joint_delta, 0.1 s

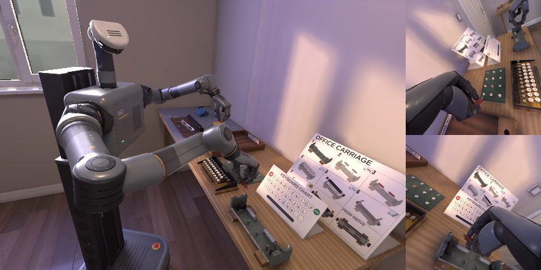R joints 66 63 -69 118 51 -57 54, 596 -72 179, 7 2 -100, 90 43 7, 6, tips 17 33 124, 24 57 125, 6 55 124, -13 41 60. L joints -16 73 30 130 81 -75 10, 464 383 241, 0 -1 -100, -95 32 0, 7, tips 17 -34 124, 25 -60 124, 6 -56 125, -13 -41 60. Torso joints 636. Base. Camera 542 -719 630, -15 90 -41, 98 18 5

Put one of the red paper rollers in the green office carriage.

R472540492447534608393494t501508498i500497499m500496498r500500500 L502502501499502498501493t500496499i500501500m500504498r500500500 T498 B500500500
